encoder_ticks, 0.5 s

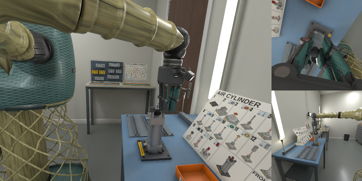R joints 107 72 74 110 95 89 120, 663 -446 220, 0 0 -100, -99 -13 0, 20. Torso joints 718. Base. Camera 471 -861 376, 16 96 -22, 99 -15 6
3260,2868,2895,3299,3126,3056,3409,20,718,0,0,2048

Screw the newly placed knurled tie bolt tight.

3273,2879,2885,3319,3129,3056,3895,12,715,0,0,2048
